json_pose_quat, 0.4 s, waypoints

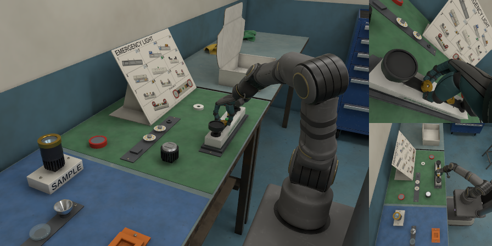R 368 -190 840, 0 0 -100, 96 -29 0, 20, tips 5 23 104, 22 53 106, 7 57 106. Base. Camera 59 757 1357, 38 -80 -47, -90 -44 1
{"arm": {"position": [0.368, -0.190, 0.840], "rotation": [0.002, 0.802, 0.597, 0.000], "gripper": 0.020, "thumb": [0.005, 0.023, 0.104], "index": [0.022, 0.053, 0.106], "middle": [0.007, 0.057, 0.106]}, "base": [0.000, 0.000, 0.000]}

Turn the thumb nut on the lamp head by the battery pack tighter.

{"arm": {"position": [0.368, -0.189, 0.840], "gripper": 0.032, "thumb": [0.010, 0.017, 0.104], "index": [0.021, 0.062, 0.105], "middle": [0.006, 0.061, 0.106]}}
